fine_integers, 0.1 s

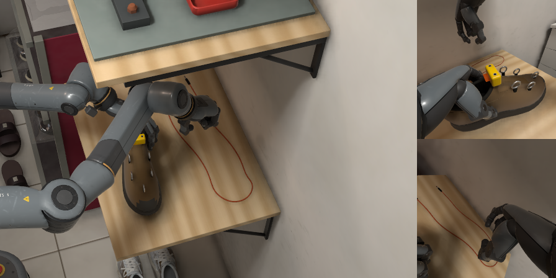R 753 -31 157, -1 -2 -100, 96 28 -2, 17, tips 17 23 107, 26 69 109, 6 44 75, -13 40 66. L 599 15 81, -6 -41 -91, -99 16 -1, 58, tips 16 -11 124, 27 -82 125, 6 -87 124, -16 -90 121. Camera 324 -1005 1558, 25 53 -81, 93 -36 5
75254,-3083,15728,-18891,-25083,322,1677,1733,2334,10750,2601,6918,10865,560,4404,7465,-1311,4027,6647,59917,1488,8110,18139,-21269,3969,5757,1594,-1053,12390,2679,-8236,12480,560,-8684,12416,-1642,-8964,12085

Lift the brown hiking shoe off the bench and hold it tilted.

74939,-2524,14082,-18899,-25091,334,1661,1739,2313,10757,2593,6934,10871,560,4398,7414,-1313,4023,6653,57221,3837,8973,18439,-21009,4065,4271,2292,-5951,10789,2397,-5236,11778,560,-7006,12119,-1642,-8163,12084
